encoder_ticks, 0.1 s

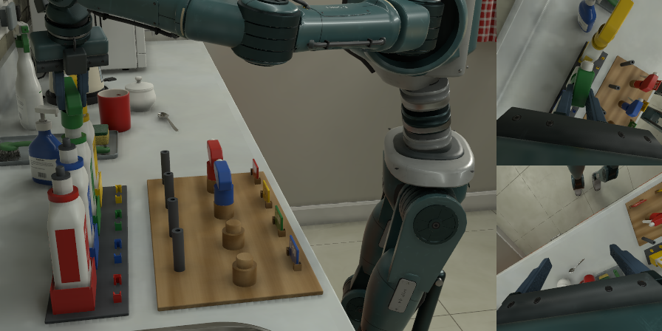R joints 121 50 -95 115 -64 98 -114, 371 -190 317, 0 0 -100, 0 100 0, 110. L joints 96 49 -85 61 -77 86 -44, 598 350 250, 19 -28 -94, -83 -55 0, 23. Torso joints 492. Base. Camera 166 1354 569, 13 -91 -38, -99 -14 0
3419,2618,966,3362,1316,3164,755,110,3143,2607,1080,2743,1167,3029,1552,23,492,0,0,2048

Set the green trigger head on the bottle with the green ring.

3419,2618,966,3362,1316,3164,755,110,3144,2592,1074,2734,1160,3033,1558,0,492,0,0,2048
